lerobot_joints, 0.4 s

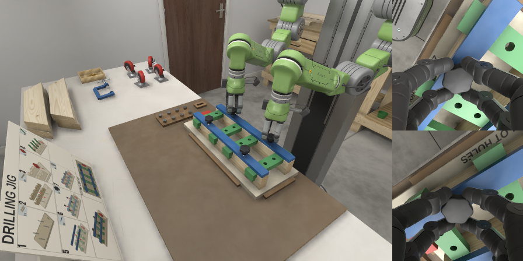R joints -18 -17 71 60 118 151 77, 466 -73 986, 0 0 -100, 52 86 0, 10, tips 20 -13 145, 18 13 146, -18 10 145, -18 -11 145. L joints -9 -22 75 61 62 -150 -77, 464 137 986, 0 0 -100, 84 54 0, 7, tips 20 10 144, 18 -12 144, -18 -11 144, -18 12 144. Torso joints 793. Base. Camera 996 521 1481, -40 -68 -61, -85 52 -1
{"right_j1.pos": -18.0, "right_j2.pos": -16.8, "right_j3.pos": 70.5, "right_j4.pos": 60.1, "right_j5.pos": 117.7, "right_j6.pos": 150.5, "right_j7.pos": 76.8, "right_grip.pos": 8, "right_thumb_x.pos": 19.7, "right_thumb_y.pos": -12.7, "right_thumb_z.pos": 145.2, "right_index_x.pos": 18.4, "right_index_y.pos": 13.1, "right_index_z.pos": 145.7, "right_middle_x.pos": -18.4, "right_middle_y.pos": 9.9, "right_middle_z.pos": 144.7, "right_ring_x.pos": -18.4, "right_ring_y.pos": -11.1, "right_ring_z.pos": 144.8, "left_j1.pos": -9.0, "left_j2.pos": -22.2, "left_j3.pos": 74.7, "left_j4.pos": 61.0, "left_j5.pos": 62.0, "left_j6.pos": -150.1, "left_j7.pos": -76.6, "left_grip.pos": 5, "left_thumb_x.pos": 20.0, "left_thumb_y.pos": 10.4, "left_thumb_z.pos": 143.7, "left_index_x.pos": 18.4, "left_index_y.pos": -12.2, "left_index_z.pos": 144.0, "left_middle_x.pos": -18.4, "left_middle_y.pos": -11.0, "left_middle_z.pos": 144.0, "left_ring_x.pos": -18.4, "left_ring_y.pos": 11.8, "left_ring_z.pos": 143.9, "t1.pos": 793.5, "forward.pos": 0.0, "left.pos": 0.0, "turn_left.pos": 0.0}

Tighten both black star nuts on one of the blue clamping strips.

{"right_j1.pos": -18.1, "right_j2.pos": -16.4, "right_j3.pos": 69.6, "right_j4.pos": 61.7, "right_j5.pos": 115.5, "right_j6.pos": 153.1, "right_j7.pos": 131.0, "right_grip.pos": 0, "right_thumb_x.pos": 17.5, "right_thumb_y.pos": 10.2, "right_thumb_z.pos": 132.2, "right_index_x.pos": 19.4, "right_index_y.pos": -22.8, "right_index_z.pos": 123.7, "right_middle_x.pos": -17.4, "right_middle_y.pos": -20.1, "right_middle_z.pos": 125.7, "right_ring_x.pos": -17.4, "right_ring_y.pos": 20.0, "right_ring_z.pos": 125.8, "left_j1.pos": -9.1, "left_j2.pos": -22.3, "left_j3.pos": 75.3, "left_j4.pos": 60.6, "left_j5.pos": 62.1, "left_j6.pos": -150.1, "left_j7.pos": -132.9, "left_grip.pos": 0, "left_thumb_x.pos": 18.0, "left_thumb_y.pos": -12.6, "left_thumb_z.pos": 130.6, "left_index_x.pos": 19.4, "left_index_y.pos": 23.8, "left_index_z.pos": 121.0, "left_middle_x.pos": -17.4, "left_middle_y.pos": 24.0, "left_middle_z.pos": 121.0, "left_ring_x.pos": -17.4, "left_ring_y.pos": -24.3, "left_ring_z.pos": 119.9, "t1.pos": 791.8, "forward.pos": 0.1, "left.pos": 0.1, "turn_left.pos": 0.0}
